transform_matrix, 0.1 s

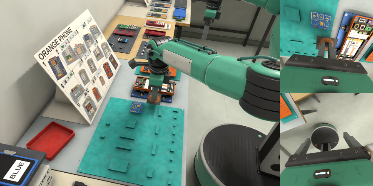R 439 -104 959, 0 0 -100, 0 -100 0, 110. L 558 352 860, 1 -1 -100, 16 -99 1, 11. Base. Camera 423 982 1406, 23 -73 -64, -94 -34 6
right matrix: 1.000 0.000 -0.002 0.439 0.000 -1.000 -0.002 -0.104 -0.002 0.002 -1.000 0.959; gripper: 0.110
left matrix: 0.987 0.160 0.007 0.558 0.160 -0.987 -0.011 0.352 0.005 0.012 -1.000 0.860; gripper: 0.011
base: 0.000 0.000 0.000

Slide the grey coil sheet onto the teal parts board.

right matrix: 1.000 0.000 -0.001 0.439 0.000 -1.000 -0.002 -0.104 -0.001 0.002 -1.000 0.959
left matrix: 0.987 0.162 0.005 0.551 0.162 -0.987 -0.006 0.405 0.004 0.007 -1.000 0.860; gripper: 0.000
